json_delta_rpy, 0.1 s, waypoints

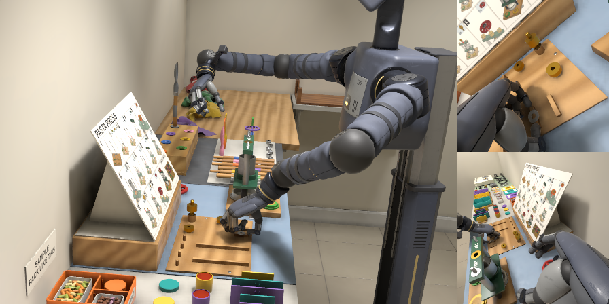R 502 -244 1057, -42 53 -73, 78 62 0, 62, tips 14 8 124, 24 85 125, 6 85 125, -10 40 66, -22 39 60. L 456 170 809, 0 0 -100, -98 18 0, 18, tips 17 -24 106, 17 -70 107, 6 -43 74, -10 -41 66, -21 -39 59. Base. Camera 717 1595 1521, -14 -94 -31, -99 13 6

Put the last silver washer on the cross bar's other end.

{"right": {"position": {"x": 0.8, "y": 0.2, "z": 0.0}, "rotation": {"roll": -0.3, "pitch": -0.1, "yaw": 0.0}, "thumb": {"thumb_x": 0.0, "thumb_y": -0.4, "thumb_z": 0.0}, "index": {"index_x": 0.0, "index_y": 0.2, "index_z": 0.0}, "middle": {"middle_x": 0.0, "middle_y": 0.2, "middle_z": 0.0}, "ring": {"ring_x": 0.0, "ring_y": 0.0, "ring_z": -0.2}, "little": {"little_x": 0.5, "little_y": 0.1, "little_z": -0.2}}, "left": {"position": {"x": -0.6, "y": 0.1, "z": -0.8}, "rotation": {"roll": 0.0, "pitch": 0.0, "yaw": 0.1}, "grip": 0.11, "thumb": {"thumb_x": 0.0, "thumb_y": -5.0, "thumb_z": 0.0}, "index": {"index_x": 0.0, "index_y": 4.0, "index_z": 1.0}, "middle": {"middle_x": 0.0, "middle_y": -0.3, "middle_z": -0.5}, "ring": {"ring_x": -0.1, "ring_y": -0.2, "ring_z": -0.5}, "little": {"little_x": 0.3, "little_y": 0.0, "little_z": 0.0}}, "base": {"forward": -0.1, "left": 0.0, "turn_left": 0.0}}
